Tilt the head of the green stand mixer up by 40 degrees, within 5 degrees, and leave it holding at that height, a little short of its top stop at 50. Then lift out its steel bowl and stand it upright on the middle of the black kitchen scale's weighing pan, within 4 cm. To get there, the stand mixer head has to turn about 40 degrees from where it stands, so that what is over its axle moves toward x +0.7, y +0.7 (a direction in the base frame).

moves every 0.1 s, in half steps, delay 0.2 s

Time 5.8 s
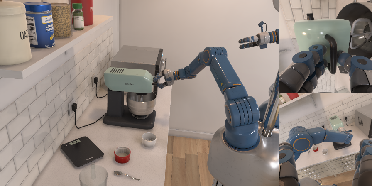C526 R644573575406528518527537589115t500428616i515570617m485570617e753576517 L536650621408535516535594495011t500527617i515494618m485494618e600587551

L472428502503504499500t500485492m500506496
L484452501m500505497
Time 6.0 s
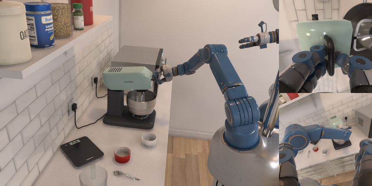C526 R644573575406528518527537589115t500428616i515570617m485570617e753576517 L534644621408535517535594494003t500522615i515497616m485498615e598583549

L498478499502502501500t500489494
Li500507495
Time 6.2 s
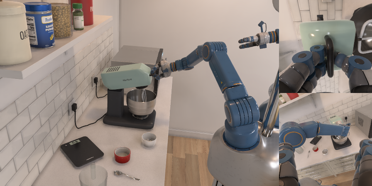C526 R643573575406528518527537589115t500428616i515570617m485570617e753576517 L530636622408536519535593495000t500519614i515497615m485499614e597579546

hold
L504494497
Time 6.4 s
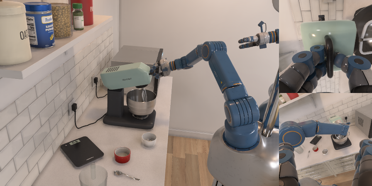C526 R643573575406528518527537589115t500428616i515570617m485570617e753576517 L529635622408535519535594495000t500518613i515498615m485499614e596578546

hold
hold
Li500507496
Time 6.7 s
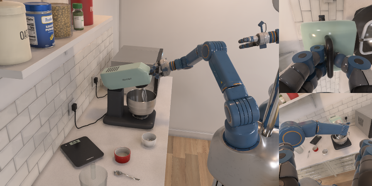C526 R643573575406528518527537589115t500428616i515570617m485570617e753576517 L529635622408535519535594495000t500518613i515498615m485499614e596578546

Lt500491495m500503498
L507492499
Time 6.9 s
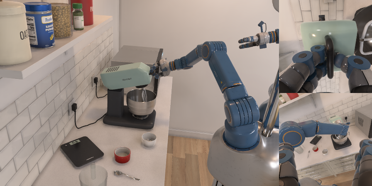C526 R643573575406528518528537589115t500428616i515570617m485570617e753576517 L529636622408535519535594495000t500517613i515499615m485500614e596579546

L505486498
L501476498m500503499
L496462500500502500500
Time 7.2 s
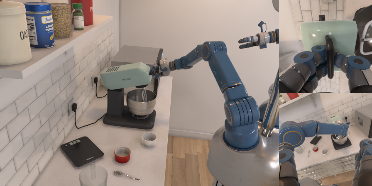C526 R643573575406528518528537589115t500428616i515570617m485570617e753576517 L529635622408535519535594495000t500517613i515500615m485501614e596579546

L488450501503504499500
L481442502503506499500i500507496m500504498
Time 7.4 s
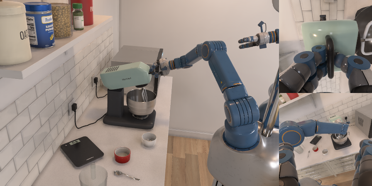C526 R643573575406528518528537589115t500428616i515570617m485570617e753576517 L528633622408535519535594494000t500518613i515500615m485501614e596578545

L479438503503506499500
L474436503503504499500i500508495
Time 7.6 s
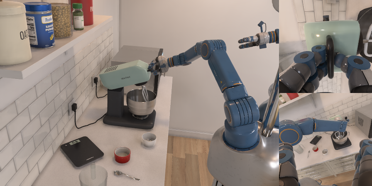C526 R643573575406528518528537589115t500428616i515570617m485570617e753576517 L525629622409535521535594495000t500518614i515499615m485501614e594576544

L471438504503504499500t500490494
L469438504503506499500
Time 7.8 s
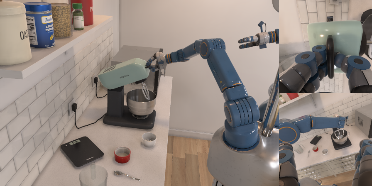C526 R643573575406528518528537589115t500428616i515570617m485570617e753576517 L522623623409536523535593494000t500518614i515499616m485501615e593575542

L469442504503506499500i500509494
L470448503
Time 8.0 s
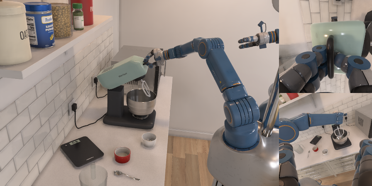C526 R643573575406528518528537589115t500428616i515570617m485570617e753576517 L517618624410536524536593494000t500518614i515499616m485501615e590574541

L477456502502504501500i500510493
L487466500m500505497
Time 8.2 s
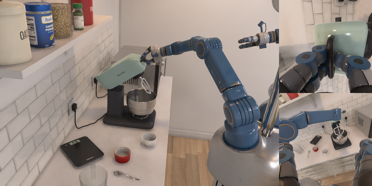C526 R643573575406528518528537589115t500428616i515570617m485570617e753576517 L513613624410536525536593494000t500518614i515498616m485500615e588574539

L496474500504504502500
hold
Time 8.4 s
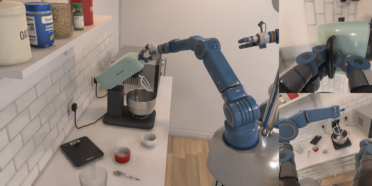C526 R643573575406528518528537589115t500428616i515570617m485570617e753576517 L510610625411537526536593494000t500518614i515498617m485500615e586574539

Lt500490495m500506496
L508486497
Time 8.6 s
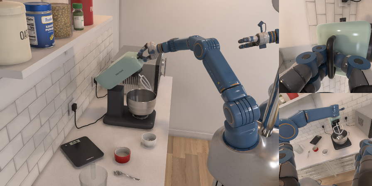C526 R643573575406528518528537589115t500428616i515570617m485570617e753576517 L509609625411536527536593494000t500518614i515498616m485500616e585574539

hold
L507492499t500494497i500507496m500504498
Lt500499499i500501499m500500499
L508492497t500501500i500499500m500499500
